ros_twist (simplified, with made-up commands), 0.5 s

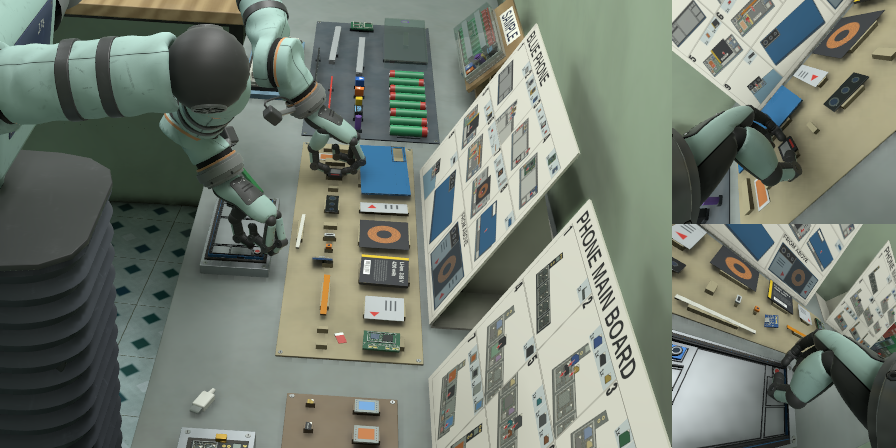R 416 -60 20, 0 0 -100, 87 -50 0, 5, tips 15 27 91, 15 52 92, 6 37 57. L 516 198 10, 0 0 -100, -100 4 0, 9, tips 15 -24 90, 15 -54 92, 5 -36 56. Base. Camera 530 -1356 853, -1 86 -52, 100 4 5

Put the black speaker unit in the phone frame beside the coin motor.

right_twist: {linear: {x: 0.049, y: -0.030, z: 0.042}, angular: {x: 0.02, y: -0.01, z: 0.28}}
right_gripper: {position: 0.004}
right_thumb: {thumb_x: 0.000, thumb_y: 0.003, thumb_z: -0.002}
right_index: {index_x: 0.000, index_y: 0.000, index_z: 0.000}
right_middle: {middle_x: 0.000, middle_y: 0.000, middle_z: 0.008}
left_twist: {linear: {x: -0.005, y: -0.006, z: 0.026}, angular: {x: 0.00, y: 0.00, z: 0.00}}
left_gripper: {position: 0.000}
left_thumb: {thumb_x: 0.000, thumb_y: 0.000, thumb_z: 0.000}
left_index: {index_x: 0.000, index_y: 0.000, index_z: 0.000}
left_middle: {middle_x: 0.000, middle_y: -0.002, middle_z: -0.004}
cmd_vel: {linear: {x: 0.000, y: 0.000}, angular: {z: 0.000}}
